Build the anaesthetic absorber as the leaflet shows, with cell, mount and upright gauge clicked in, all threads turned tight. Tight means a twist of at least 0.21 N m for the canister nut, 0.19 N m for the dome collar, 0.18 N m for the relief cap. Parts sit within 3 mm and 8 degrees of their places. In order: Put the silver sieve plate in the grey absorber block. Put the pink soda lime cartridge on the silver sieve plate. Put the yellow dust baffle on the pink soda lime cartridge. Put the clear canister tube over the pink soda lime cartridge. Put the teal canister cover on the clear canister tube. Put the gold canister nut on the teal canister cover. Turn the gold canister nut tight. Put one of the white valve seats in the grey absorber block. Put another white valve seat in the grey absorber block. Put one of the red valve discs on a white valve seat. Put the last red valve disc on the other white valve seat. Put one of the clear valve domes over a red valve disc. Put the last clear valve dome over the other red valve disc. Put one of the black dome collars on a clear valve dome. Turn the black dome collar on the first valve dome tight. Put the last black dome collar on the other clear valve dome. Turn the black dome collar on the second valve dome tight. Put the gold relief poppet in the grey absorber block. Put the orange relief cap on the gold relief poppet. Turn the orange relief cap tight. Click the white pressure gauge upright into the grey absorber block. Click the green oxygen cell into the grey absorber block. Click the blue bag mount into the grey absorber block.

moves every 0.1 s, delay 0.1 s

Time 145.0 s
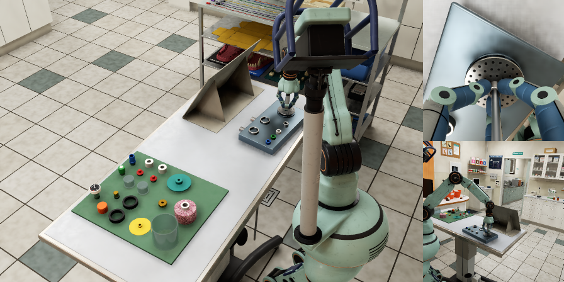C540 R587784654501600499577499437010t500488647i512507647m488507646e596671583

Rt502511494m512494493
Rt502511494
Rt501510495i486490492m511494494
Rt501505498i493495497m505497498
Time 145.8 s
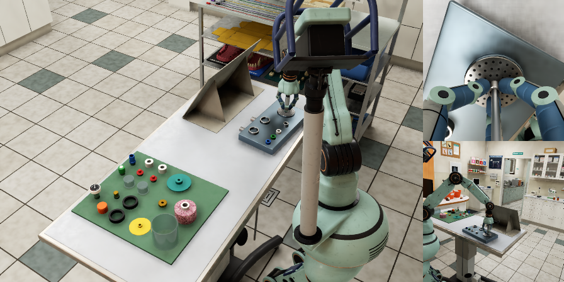C540 R587785654501600499577499437014t500486647i513508647m487508647e596671584

R500481500500501500500t500484499i512507499m487507500
R500466501t500488500i510505500m491505500
R500453501
R500449500i502501500
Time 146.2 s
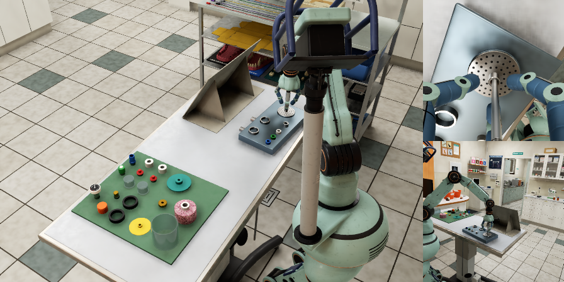C540 R587776654501600500577499437040t500472646i524514647m476514646e596668580

R500453500
R496461496
R491472490
R483483477499497500500
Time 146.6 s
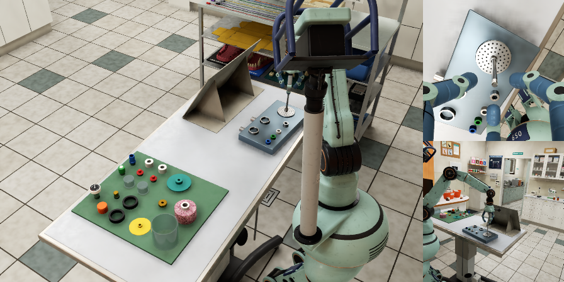C540 R587756653501600500577499437043t500470647i525515647m475515646e597662572

R474492464499492500500
R468499456500488500500
R465504452500486500500
R464507450499487500500
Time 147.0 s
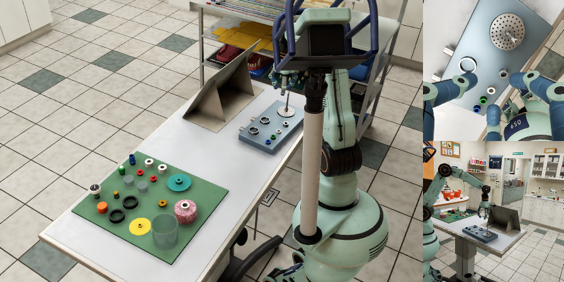C540 R576752639501600500584499445043t500470647i526515647m475515646e596657561

R464508450499488500500
R464508450499488501500
R464508450499488501500
R465508450499488501500
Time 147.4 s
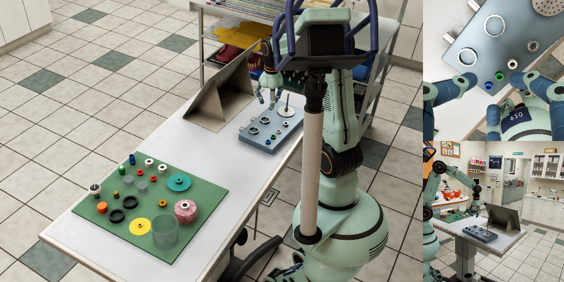C540 R561755617501600500592499462043t500470647i526515647m475515646e595653548

R464508450499488501500
R464509450499489501500
R463509450499488500500
R464508451499488500500
